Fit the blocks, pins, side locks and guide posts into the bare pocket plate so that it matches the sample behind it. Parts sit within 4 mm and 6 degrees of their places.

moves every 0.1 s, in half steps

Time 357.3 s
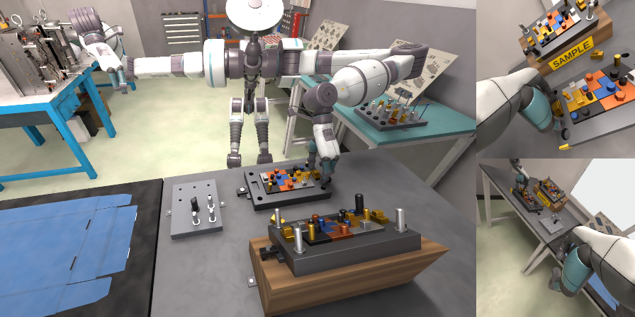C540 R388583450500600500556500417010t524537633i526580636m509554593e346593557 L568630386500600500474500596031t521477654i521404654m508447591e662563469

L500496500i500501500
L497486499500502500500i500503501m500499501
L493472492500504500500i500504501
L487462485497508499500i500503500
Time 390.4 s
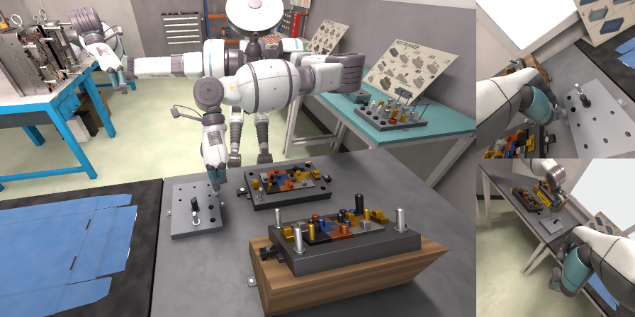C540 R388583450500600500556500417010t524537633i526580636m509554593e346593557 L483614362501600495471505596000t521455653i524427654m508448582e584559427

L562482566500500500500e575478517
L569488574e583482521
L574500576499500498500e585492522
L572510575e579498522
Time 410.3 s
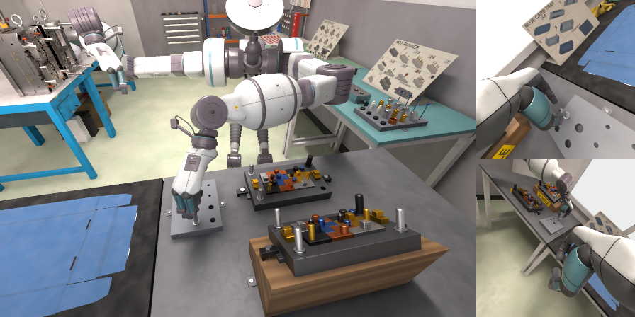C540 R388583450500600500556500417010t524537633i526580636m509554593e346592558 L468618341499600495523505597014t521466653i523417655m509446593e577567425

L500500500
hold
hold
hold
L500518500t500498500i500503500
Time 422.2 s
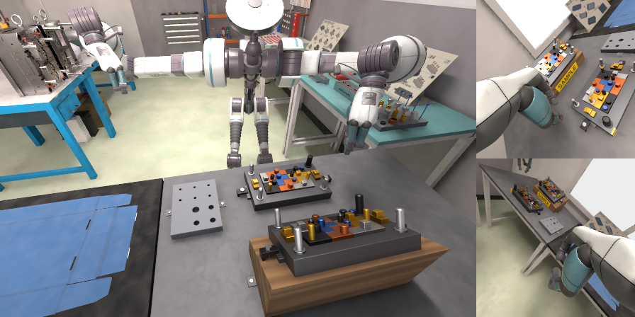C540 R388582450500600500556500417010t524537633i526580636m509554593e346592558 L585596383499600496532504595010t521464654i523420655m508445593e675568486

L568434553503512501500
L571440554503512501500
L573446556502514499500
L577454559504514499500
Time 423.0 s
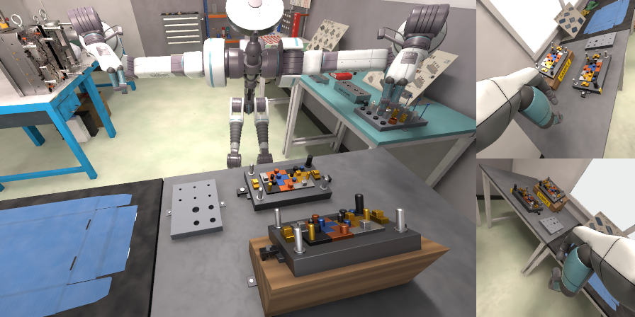C540 R388582450500600500556500417010t524537633i526580636m509554593e346592558 L616579408499600498550502586010t521464654i523420655m508445593e687573515

L568506551502512499500
L556510540502510499500
L542510530504508499500
L528508520
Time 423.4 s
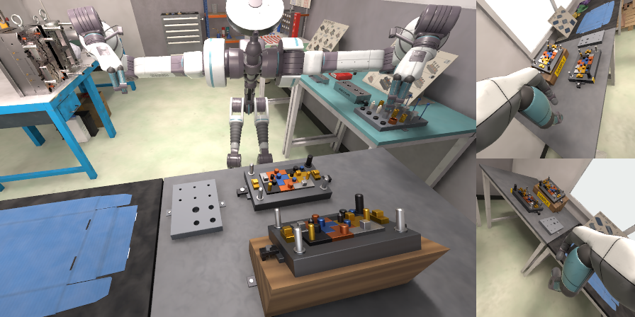C540 R388582450500600500556500417010t524537633i526580636m509554593e346592558 L627581416500600499556501583010t521464654i523420655m508445593e690577526

L514506510502502499500
L506504504
hold
hold
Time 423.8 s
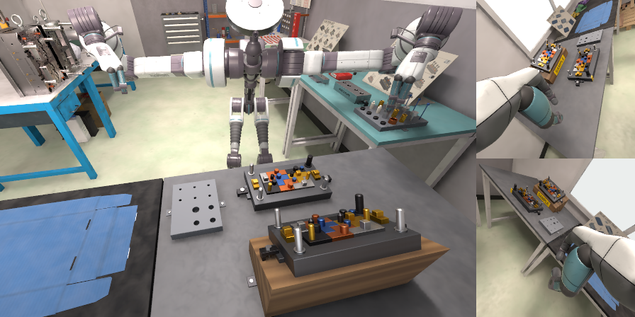C540 R388582450500600500556500417010t524537633i526580636m509554593e346592558 L628581417500600499557501582010t521464654i523420655m508445593e690578528

hold
hold
hold
hold
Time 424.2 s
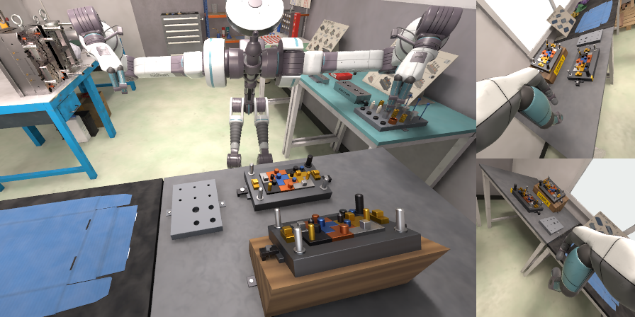C540 R388583450500600500556500417010t524537633i526580636m509554593e346592558 L628581417500600499557501582010t521464654i523420655m508445593e690578528

hold
hold
hold
hold
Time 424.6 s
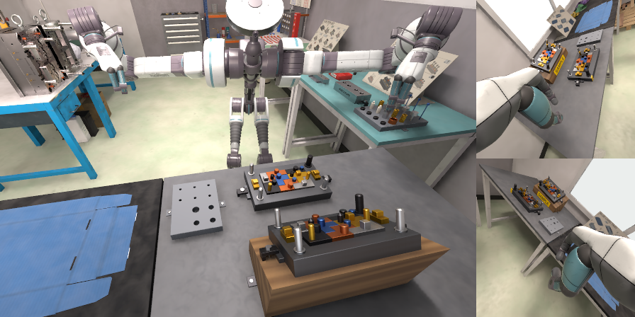C540 R388583450500600500556500417010t524537633i526580636m509554593e346592558 L628581417500600499557501582010t521464654i523420655m508445593e690578528

done
